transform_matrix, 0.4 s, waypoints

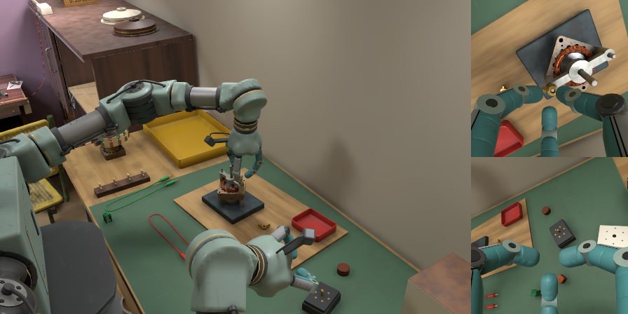R 519 -270 228, 71 34 -62, -33 -61 -72, 24, tips 0 -20 133, 17 10 132, -17 10 132. L 618 173 143, -3 15 -99, -27 95 15, 17, tips 0 17 147, 15 -8 146, -14 -8 147. Base. Camera 201 -777 804, 34 79 -51, 91 -41 -4
right matrix: 0.617 -0.335 0.713 0.519 -0.719 -0.609 0.336 -0.270 0.321 -0.720 -0.616 0.228; gripper: 0.024; thumb: 0.000 -0.020 0.133; index: 0.017 0.010 0.132; middle: -0.017 0.010 0.132
left matrix: -0.961 -0.273 -0.034 0.618 -0.275 0.950 0.145 0.173 -0.008 0.149 -0.989 0.143; gripper: 0.017; thumb: 0.000 0.017 0.147; index: 0.015 -0.008 0.146; middle: -0.014 -0.008 0.147
base: 0.000 0.000 0.000

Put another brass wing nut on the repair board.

right matrix: 0.616 -0.333 0.714 0.519 -0.719 -0.609 0.336 -0.270 0.323 -0.720 -0.614 0.228; thumb: 0.000 -0.019 0.133
left matrix: -0.682 0.731 -0.019 0.614 0.729 0.681 0.066 0.170 0.061 0.031 -0.998 0.144; thumb: 0.000 0.016 0.147; index: 0.015 -0.009 0.146
